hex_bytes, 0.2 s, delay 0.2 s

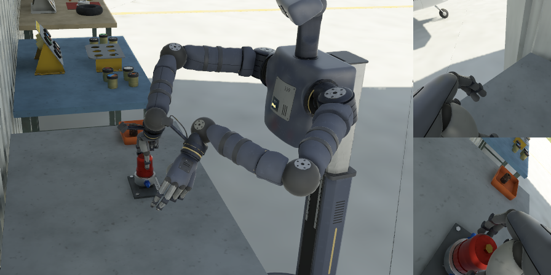R -180 859 1658, 0 100 0, -31 0 95, 58, tips 14 10 124, 24 83 125, 5 83 125, -10 42 57, -22 42 52. L -100 778 1286, -49 87 3, 7 0 100, 61, tips 15 -9 124, 24 -85 125, 7 -85 125, -10 -41 66, -21 -39 60. Base. Camera 962, 2 42 91, 100 -4 0

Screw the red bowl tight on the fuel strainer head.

8098048027FE8002C657A8008008008008008008008008008017E18267FB80D8018008008008008008005D4800800800800800800800800800800800800800800800800800800
